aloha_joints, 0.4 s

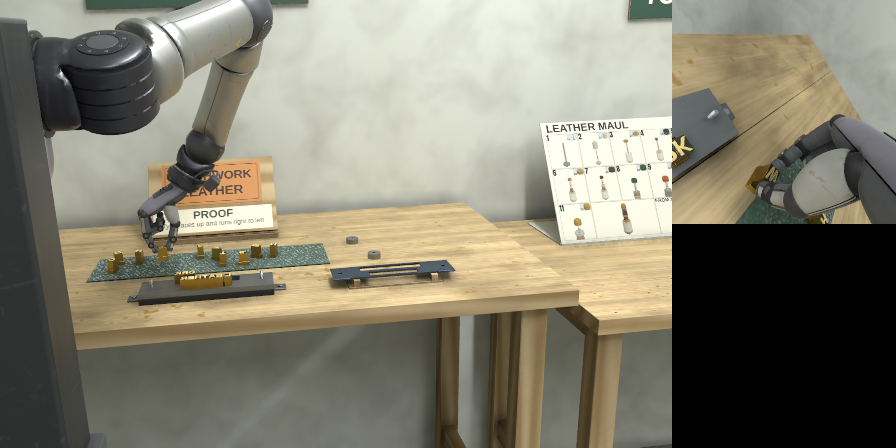R joints 116 36 21 94 -3 -40 -115, 444 -145 67, 1 0 -100, -16 99 0, 5, tips 13 26 104, 14 50 106, 5 38 53, -8 36 47. Torso joints 836. Base. Camera -750 -312 435, 95 -12 -28, -14 -99 -3
[2.018, 0.636, 0.367, 1.642, -0.059, -0.700, -2.011, 0.06, 0.013, 0.026, 0.104, 0.014, 0.050, 0.106, 0.005, 0.038, 0.053, -0.008, 0.036, 0.047, 0.836, 0.000, 0.000, 0.000]

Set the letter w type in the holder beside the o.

[1.972, 0.577, 0.384, 1.533, -0.302, -1.085, -2.390, 0.00, 0.014, 0.038, 0.101, 0.015, 0.038, 0.101, 0.005, 0.038, 0.053, -0.008, 0.036, 0.047, 0.837, 0.000, 0.000, 0.000]
